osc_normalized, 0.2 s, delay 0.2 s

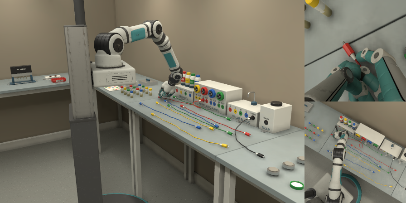R 497 538 19, -23 60 -76, 27 -71 -64, 20, tips 0 30 91, 15 -5 146, -4 -9 128, 7 -12 110, -15 -5 147. Base. Camera -124 -1477 578, 25 93 -27, 96 -27 -3

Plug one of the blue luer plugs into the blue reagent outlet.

[0.021, -0.308, 0.095, 0.001, 0.021, -0.089, 0.61, 0.000, 0.000, 0.000, 0.000, 0.000, 0.000, -0.001, -0.003, -0.011, 0.000, 0.000, 0.000, 0.000, 0.000, 0.000, 0.000, 0.000, 0.000]
